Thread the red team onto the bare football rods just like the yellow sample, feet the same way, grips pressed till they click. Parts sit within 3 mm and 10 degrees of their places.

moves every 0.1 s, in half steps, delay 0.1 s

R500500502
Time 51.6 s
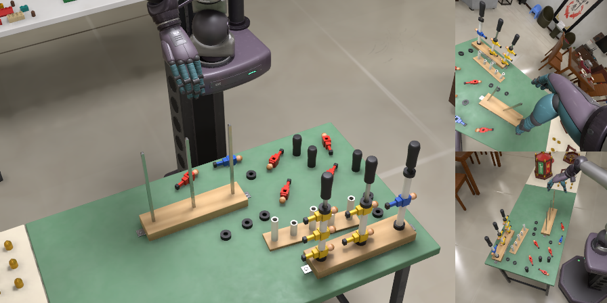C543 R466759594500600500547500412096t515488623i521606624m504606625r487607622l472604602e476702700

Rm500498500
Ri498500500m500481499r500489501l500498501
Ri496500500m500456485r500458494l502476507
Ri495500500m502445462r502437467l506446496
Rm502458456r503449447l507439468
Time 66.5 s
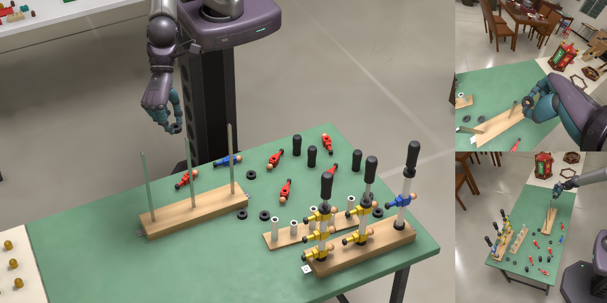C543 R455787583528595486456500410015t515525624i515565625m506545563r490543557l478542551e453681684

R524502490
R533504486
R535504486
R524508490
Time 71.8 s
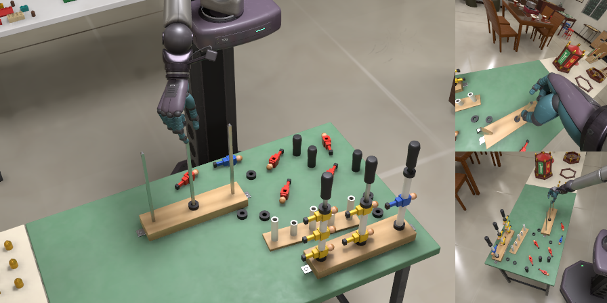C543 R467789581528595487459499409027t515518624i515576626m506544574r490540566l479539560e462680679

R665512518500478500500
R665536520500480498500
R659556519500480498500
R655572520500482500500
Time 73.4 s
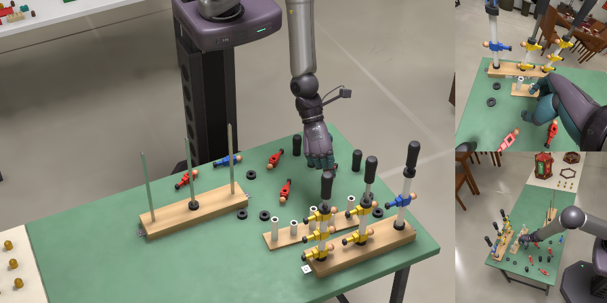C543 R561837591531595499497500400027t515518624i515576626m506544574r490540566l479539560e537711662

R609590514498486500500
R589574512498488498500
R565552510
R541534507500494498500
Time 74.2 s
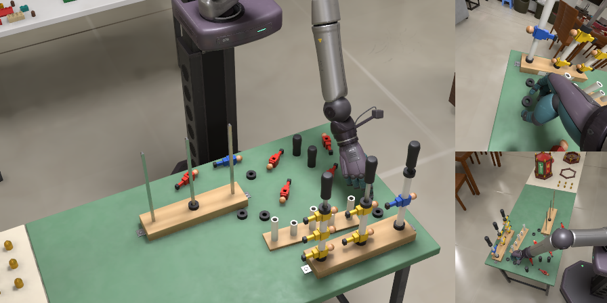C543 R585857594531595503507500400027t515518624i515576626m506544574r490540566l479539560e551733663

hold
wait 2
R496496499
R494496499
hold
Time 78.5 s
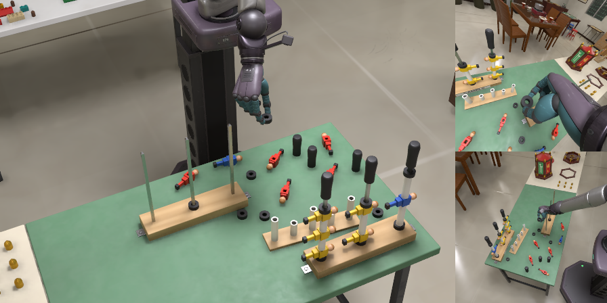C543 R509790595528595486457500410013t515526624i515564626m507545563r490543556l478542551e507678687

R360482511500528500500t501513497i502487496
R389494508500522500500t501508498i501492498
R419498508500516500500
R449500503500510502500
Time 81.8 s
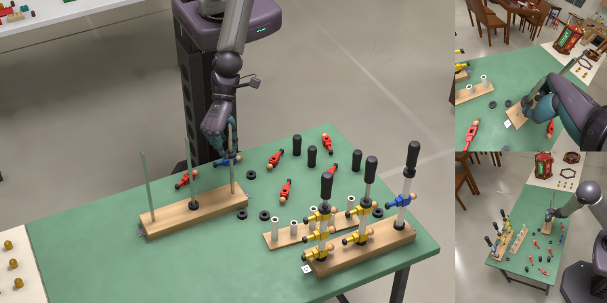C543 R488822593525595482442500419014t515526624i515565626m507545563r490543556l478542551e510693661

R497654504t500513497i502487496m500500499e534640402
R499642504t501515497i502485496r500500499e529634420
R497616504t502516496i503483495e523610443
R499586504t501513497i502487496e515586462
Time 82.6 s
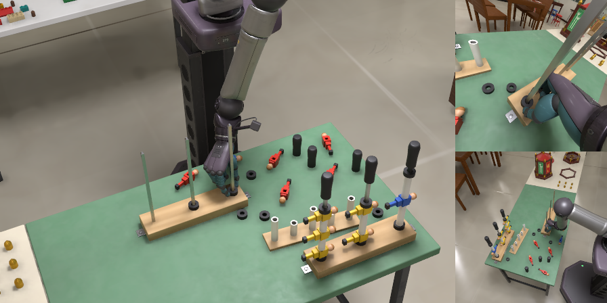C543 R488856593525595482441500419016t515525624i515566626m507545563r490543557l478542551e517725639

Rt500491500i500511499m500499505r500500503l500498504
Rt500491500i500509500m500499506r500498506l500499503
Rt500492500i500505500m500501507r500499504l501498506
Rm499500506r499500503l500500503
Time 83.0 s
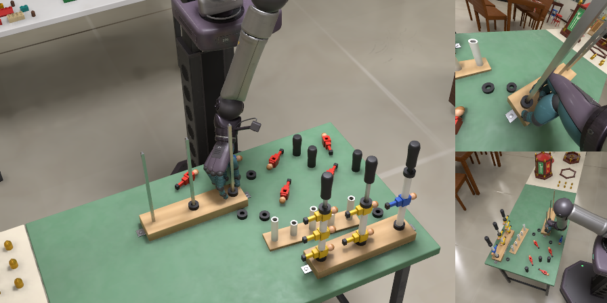C543 R488856593525595482441500419029t515516624i515576625m507544568r490542561l478541554e517726639

R495484503t501498500m499500505r500498503l500500503
R490458508m500499504r500498504l500500502
R474438520t500503500m500500502r500499503
R452434538500498500500t500504500m500500501
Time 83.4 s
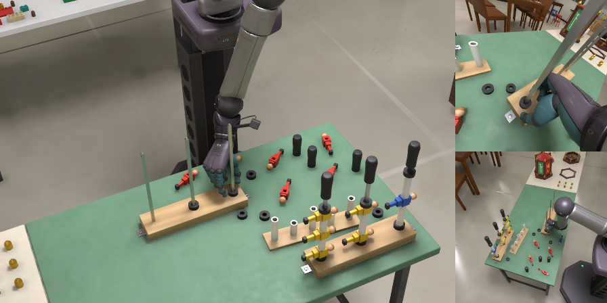C543 R487853593525595482441499419032t515513624i515576626m506544574r490540565l478540558e517724640

R448444562500486500500t500506500i500496500l500499501e443442510
R465456583500468498500t500505500e438454505
R500468604500446498500t500501500i500498500e445468500
R537480621500426498500t500505499i500494499m500500499r500500499l501500500
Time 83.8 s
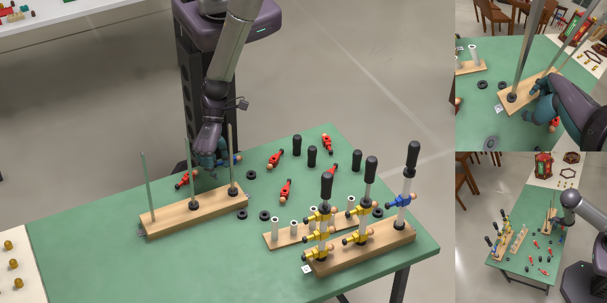C543 R481844603526595484450499414024t515519624i515573626m506544574r490540566l478539559e509714642

R562488629500412498500t500502500i500499500m500500501r500500501
R575492634500404498500t500506499i500493499m500500499r500500499
R584492631500402498500t500500501i500502500m500500501r500500501l500500501
R592492622500400498500e520510500
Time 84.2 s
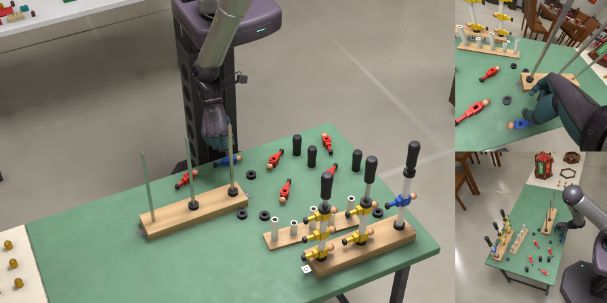C543 R490842624530595498495500400018t515523624i515569625m506544574r490540566l479539559e503713641

R600492608500400498500e539506509
R610494591500398498500t500499500e555498520
R619496574500398500500e567488533
R630496556500398500500e577480545
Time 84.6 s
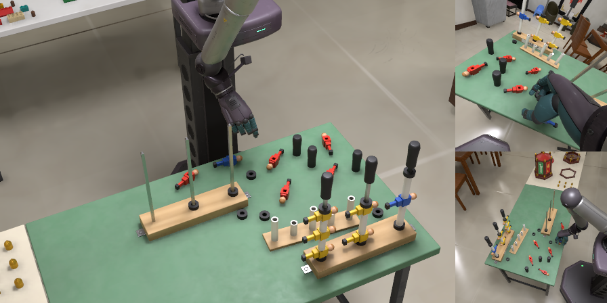C543 R506841641527595514548500412022t515521625i515572625m506544574r490540567l479539560e508714642

R642496538500400500500e581476555
R650496523500400500500e582478562
R656496512500402500500e580484561
R660496505500402500500e579496559
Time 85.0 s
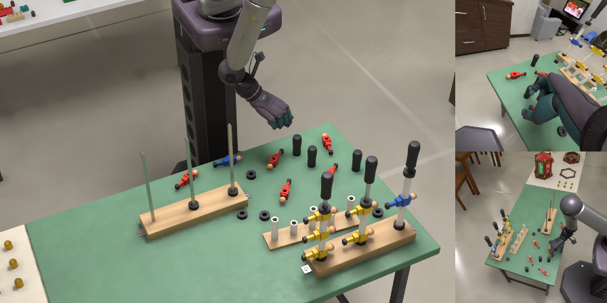C543 R529840648515595527587500451022t515521625i515573625m506544574r490540567l479539560e521710650

R654502502500408500500e577514548
R640518501500416500500
R609538502500434500500
R575560503500454500500
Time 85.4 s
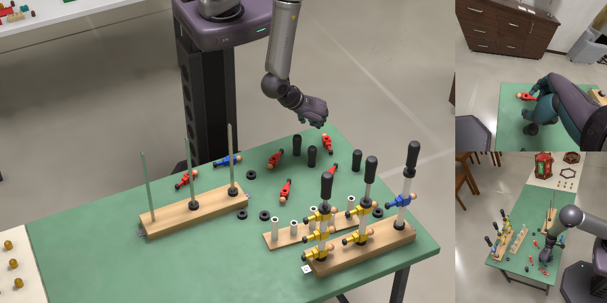C543 R552842648500595531600500500022t515521625i515573625m506544574r490540567l479539560e534711659

R540566503500474498500
R516558503
R504540501
hold
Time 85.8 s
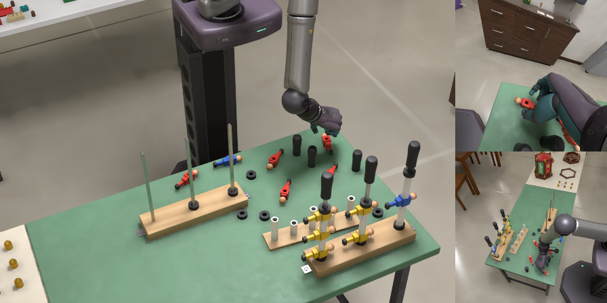C543 R560852648495595531599500516022t515521625i515573625m506544574r490540567l479539560e540721657

hold
hold
R498500502
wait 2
R504502503
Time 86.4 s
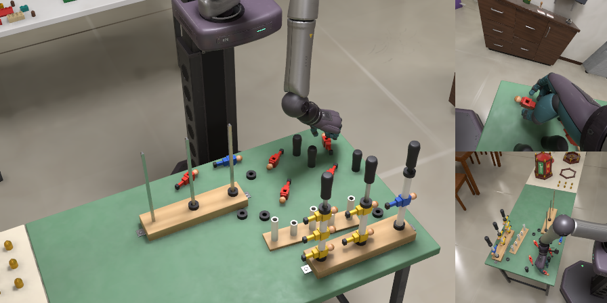C543 R560854648495595531599500515022t515521625i515573625m506544574r490540567l479539560e541724656

R510508502
R514518503
R510528502
R506536501
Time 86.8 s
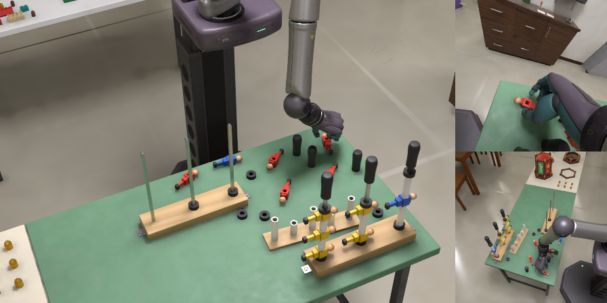C543 R561855648495595531599500515022t515521625i515573625m506544574r490540567l479539560e541725656

R502542502t500506500i500496500
R498536502
R498524502i500496500
R498512500t500505500i500496500
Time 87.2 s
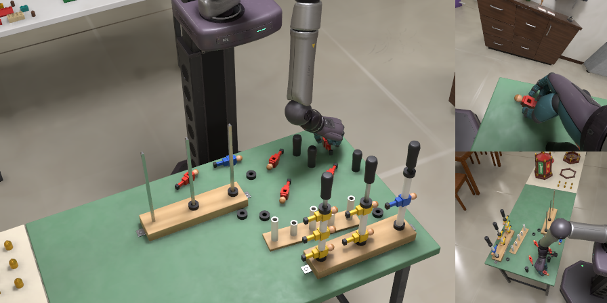C543 R562862648495595531599500516015t515526625i516569625m506544574r490540567l479539560e542731654

Rt500505500i500496500
Ri500496500
Rt500504500i500496500
Rt499500500i499500500
R498498502t500507498i500494498m500500499r500500499l500500499
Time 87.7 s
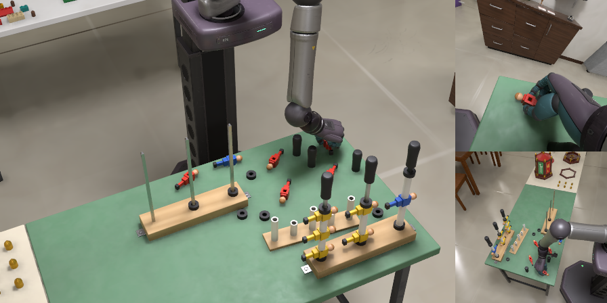C543 R562863648495595531599500515009t515531625i516566626m506544574r490540567l479539560e542732654

Rt501513496i502488496m500500497r500500497l501500497
Rt502517494i503483495
Rm500500497r500500497l501501497
Ri502484495m500500497r500500497l501500497
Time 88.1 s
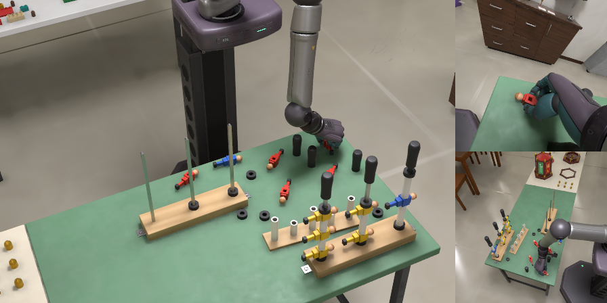C543 R562863648495595531599500515006t515533624i516564625m506544572r490540564l479539557e542732654

R496482499m500500497r500500497
R492452497500502500500m500500497r500500497l500500498
R476418486500508500500
R453390469500516500500m500500497r500501497l500500498
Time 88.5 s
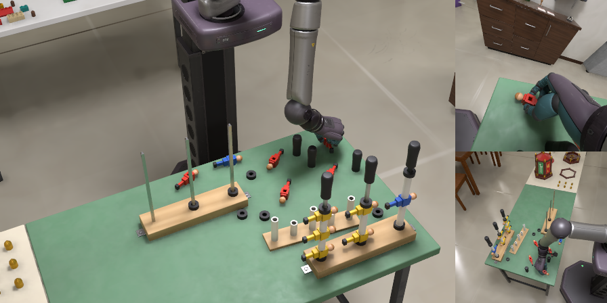C543 R562859648496595531599500515006t515533624i516564625m506544568r490540560l479539554e542730654

R431376455500522500500
R418368447500526500500m500500497r500501497l500501498
R411368443500530500500
R409368441502530500500m500501498r500501498
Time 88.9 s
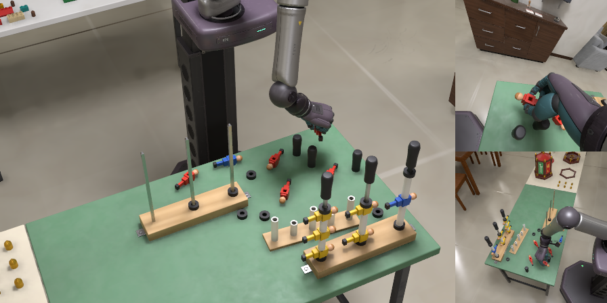C543 R552839641499595530600500503006t515533624i516564625m506544565r490541557l479540552e535714657

R409368441502532500500
R409368441502530500500m500501498r499501499l500501499
R409368441500532500500
R407368440500530500500
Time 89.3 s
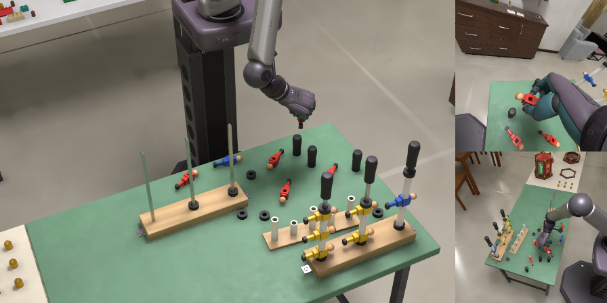C543 R538818631505595530599500485007t515533624i516564625m506545563r490542556l478541551e524699662

R406372438500532500500
R400378435502534500500
R393390430502538500500
R384404424500540500500
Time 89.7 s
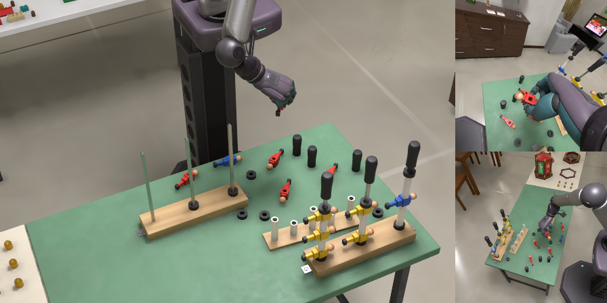C543 R523798620510595529595500467007t515533624i516564625m506545562r490542556l478541551e514689668

R375422418500542500500
R367442413500544500500
R362462410500548500500
R360478408500548500500
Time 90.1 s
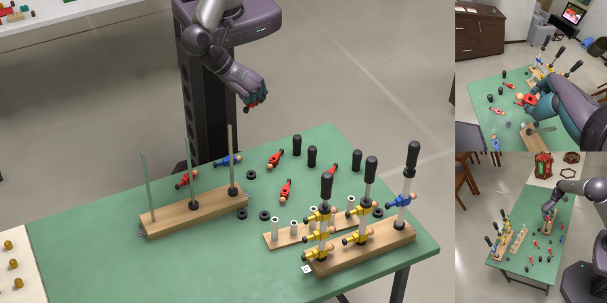C543 R503786607517595526584500446007t515533624i516564625m506545562r490542556l478541551e506687668

R358490407500550500500
R358496407500550500500
R360500410500548502500
R365502415500546502500
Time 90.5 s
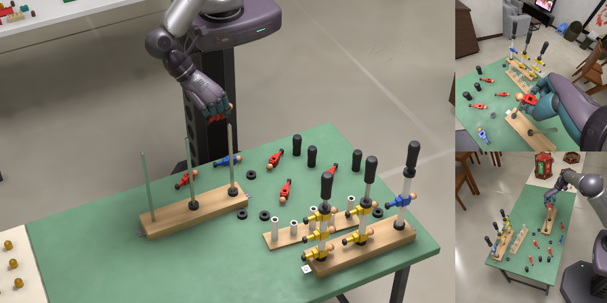C543 R481784591524595521566500425007t515533624i516564625m506545562r490542556l478542551e499692658

R380502423498542502500
R398502435498538500500
R420500449498530500500
R443500465500520500500
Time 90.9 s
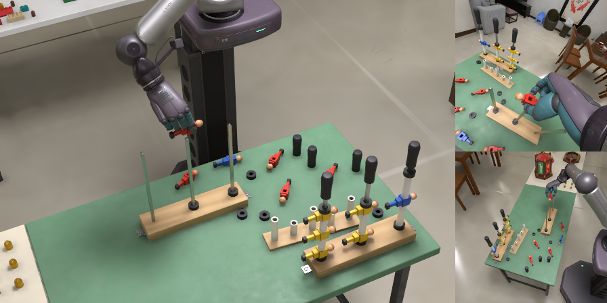C543 R462785578527595515547500412007t515533624i516564625m506545562r490542556l478542551e491699649

R465498477500512500500
hold
hold
R498498502498502502500
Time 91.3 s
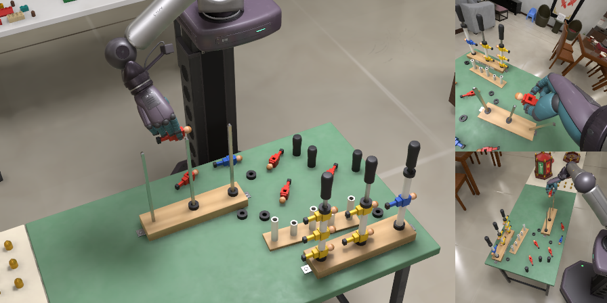C543 R456785574529595513541500409007t515533624i516564625m506545562r490542556l478541551e487702646

hold
hold
hold
hold
hold
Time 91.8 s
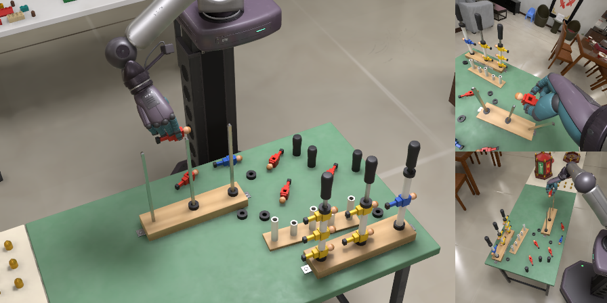C543 R456785574528595512540500408007t515533624i516564625m506545562r490542556l478542551e487702646

R502498502
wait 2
R513500519
R525502533
R529510540
R528518536
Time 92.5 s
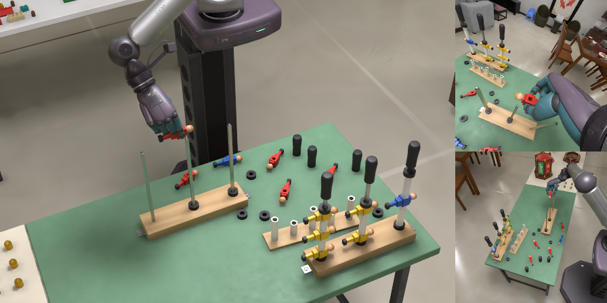C543 R458785577528595512540500408007t515533624i516564625m506545562r490542556l478541551e489701647

R518522524
R510522514
R503520507
R499522504
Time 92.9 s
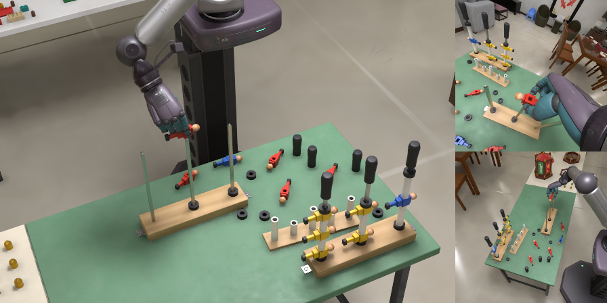C543 R461788580528595512540500409007t515533624i516564625m506545562r490542556l478541551e491699649

R500522502
R500528502
R500544502
R500566502
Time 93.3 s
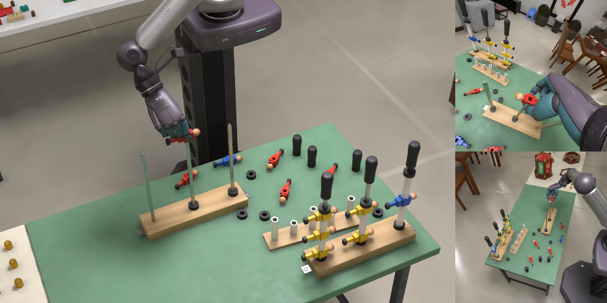C543 R461792580528595512540500409007t515533624i516564625m506545562r490542556l478541551e491701648

R500596502
R500620502
R500640502500502500500
R500648502
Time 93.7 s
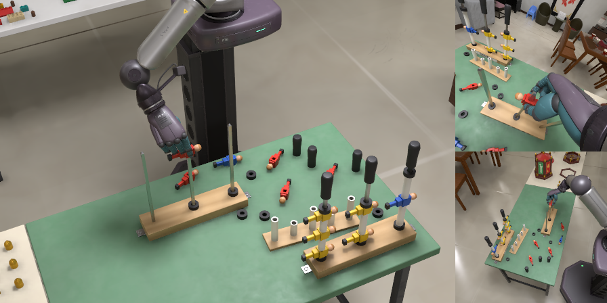C543 R461808580528595513540500409007t515533624i516564625m506545562r490542556l478541551e489707642

R499654504
R501652504
R501646504
R500632502
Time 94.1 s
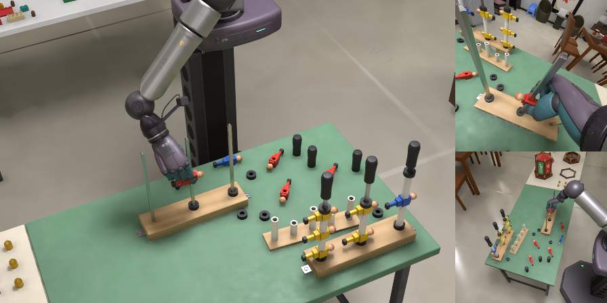C543 R461833580528595513540500408007t515533624i516564625m506545562r490542556l478541551e485721634

R499608504
R500582502t502511497i502487496r500501500e489566482
R502550502t500504499i500496499
R501528504t500499500i500501500r500499500
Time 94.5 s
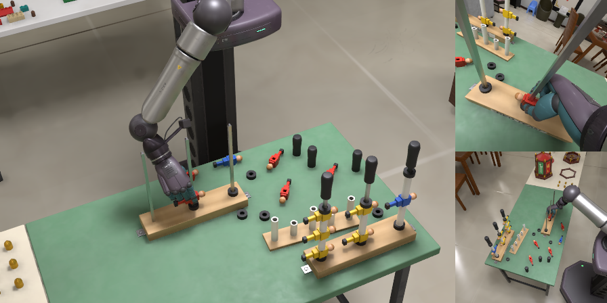C543 R461850580528595513540500408007t516532624i516564625m506545562r490542556l478542551e481735629

Rt500497500i500503500r500499500
R500504502t500495500i500505500
Rt500490500i500507500m500499505r500499504l500499504
Rt500492500i500505500m500498507l500499503
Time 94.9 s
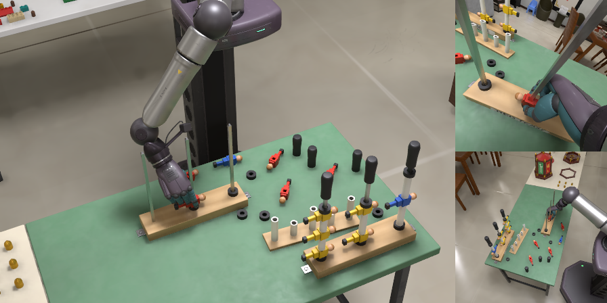C543 R461853581528595512540500408013t515528624i516569625m506545562r490542556l478541551e481738629

Rt500495500i500502500m500499508r500499507l501498506
Rm500500506l501500503
R502480502t500504500i500498500m500500505r500500505l501499505
R502446502t500510499i500493499m500500502r500500501l500500502
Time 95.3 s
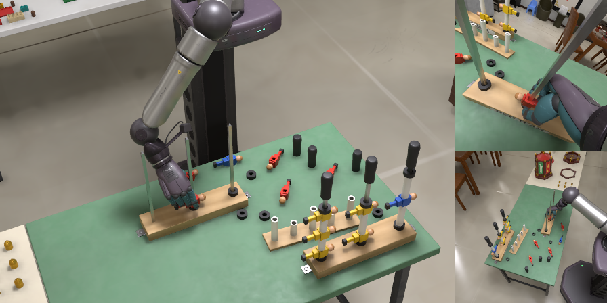C543 R461853580528595512540500408021t515522624i516572625m506544572r490540563l479540557e481738629

R502404502t500503500i500497500m500500502r500500502l500499502
R500366502t500497500i500501500
R499342504
R500330502i499502500
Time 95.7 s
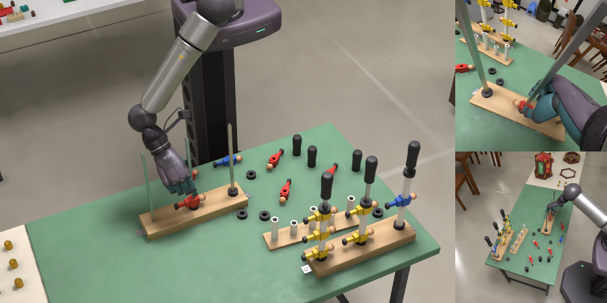C543 R461838580528595512540500408016t515525624i516570625m506543574r490540566l478539559e483729631

R501326504
R502324502
R504326503
R510328500
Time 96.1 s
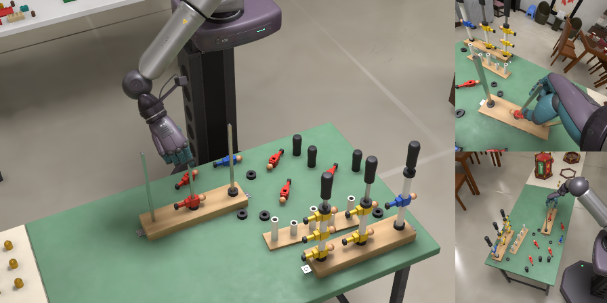C543 R461810580528595512540500408019t515523624i515571625m506543574r490540566l478539559e488711640

R537372497500506498500
R579448488501514496500
R617522481503522496500
R639566474503524494500
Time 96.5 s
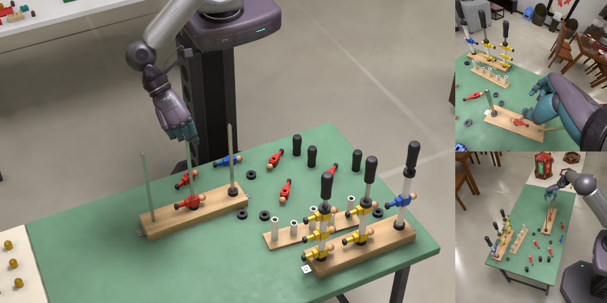C543 R469792579530595511536500407019t515523624i515571625m506543574r490540566l478539559e494699649

R643584475503526496500
R642588477501526496500
R644590477501526496500e580534498
R644592477499528496500e580542496
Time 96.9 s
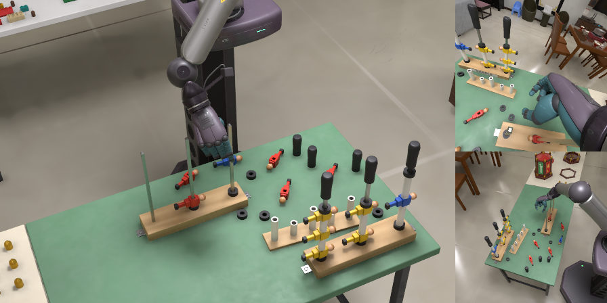C543 R492805574533594508522500402019t515523624i515571625m506543574r490540566l478539559e506702650

R645592475499528496500e580550496
R642592477499528496500e578556498
R642590477501526496500e577560500
R640588477501526496500e577566500
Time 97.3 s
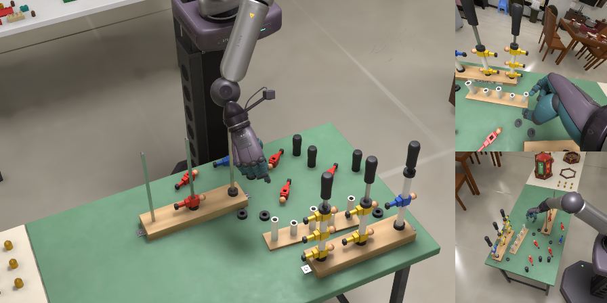C543 R515820570536593503507500400019t515523624i515571625m506543574r490540566l478539559e518709650

R630582479499524496500e573566503
R613572482499522496500e564564504
R588556487498516498500e552556505
R565540491498512498500
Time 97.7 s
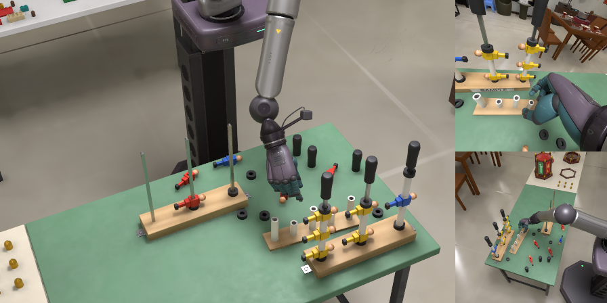C543 R536833566538592498494500400019t515523624i515571625m506543574r490540566l478539559e530719650

R540524495
hold
R506504499500502500500
R500500500
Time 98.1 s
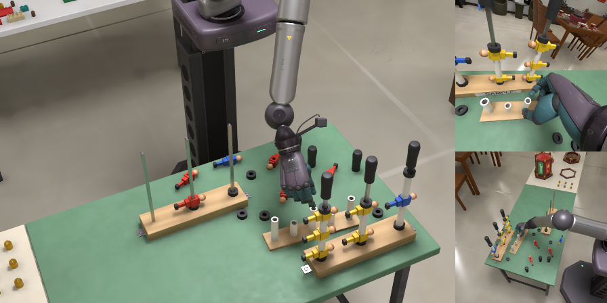C543 R543838565539592496490500400019t515523624i515571625m506543574r490540566l478539559e535724651

hold
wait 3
R496498499
hold
R496498499
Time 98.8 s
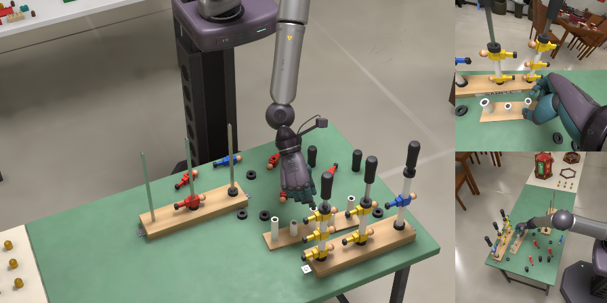C543 R543838564539592496490500401019t515523624i515571625m506543574r490540566l478539559e535724651

hold
hold
R497502493
R496508487
R495518485
